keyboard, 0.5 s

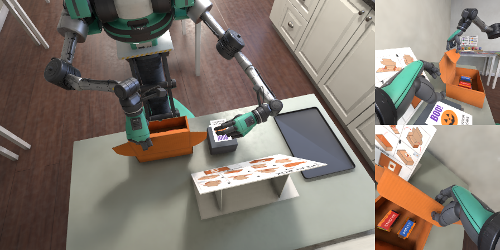R -176 706 369, -2 99 16, 18 16 -97, 19, tips 15 30 123, 23 64 124, 6 64 124, -10 42 60, -22 40 55. L 111 756 440, -76 65 10, 51 48 72, 46, tips 15 -16 124, 24 -77 125, 6 -77 125, -10 -40 66, -21 -39 59. Base. Camera 927, -3 86 52, 100 4 0

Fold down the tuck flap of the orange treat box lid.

R> r14 i7 j1 z22 thumb 0 -10 1 index 1 4 1 middle 0 5 1 ring 0 0 2 little 0 0 2
